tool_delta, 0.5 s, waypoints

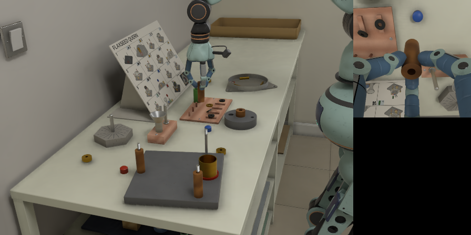R 60 481 1323, 0 100 1, -79 0 -61, 18, tips 0 -17 146, 14 8 146, -15 8 146. Base. Camera 647, -2 41 91, 100 5 0

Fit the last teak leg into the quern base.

R649621467499501503485t500510495i489493494m512492493
